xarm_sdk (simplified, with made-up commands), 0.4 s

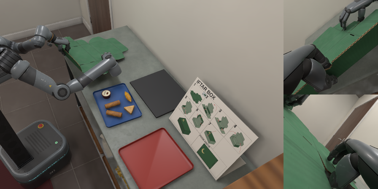R 638 -246 38, 26 54 -80, 35 71 60, 44, tips 17 16 124, 26 76 124, 6 77 124, -15 78 121. L 468 -48 107, 1 0 -100, -98 20 -1, 0, tips 17 -33 123, 23 -47 124, 6 -46 124, -13 -48 121. Base. Camera -158 -1345 1128, 50 47 -73, 69 -73 0
right.set_servo_cartesian([637.7, -246.0, 38.3, 142.8, -0.2, 153.9])
right.set_gripper_position(387)
right.move_thumb(16.8, 16.5, 123.8)
right.move_index(26.2, 76.5, 124.4)
right.move_middle(5.6, 76.9, 124.4)
right.move_ring(-15.3, 77.5, 121.2)
left.set_servo_cartesian([468.1, -47.9, 107.3, -179.5, 0.1, -101.8])
left.set_gripper_position(0)
left.move_thumb(16.6, -32.8, 122.7)
left.move_index(23.5, -47.0, 123.7)
left.move_middle(5.6, -45.9, 123.6)
left.move_ring(-12.6, -47.8, 121.3)
base.move(0.0, 0.0, 0.0)

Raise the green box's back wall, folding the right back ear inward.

right.set_servo_cartesian([637.3, -238.9, 42.3, 148.1, 0.1, 156.9])
right.move_thumb(16.4, 16.5, 123.6)
right.move_index(26.1, 76.7, 124.3)
right.move_middle(5.6, 76.7, 124.2)
right.move_ring(-15.6, 77.5, 121.2)
left.set_servo_cartesian([467.8, -47.7, 44.6, -179.6, 0.0, -101.8])
left.move_thumb(20.6, -62.8, 109.7)
left.move_index(21.5, -28.0, 113.7)
left.move_middle(5.6, -34.4, 116.1)
left.move_ring(-12.3, -47.8, 121.3)
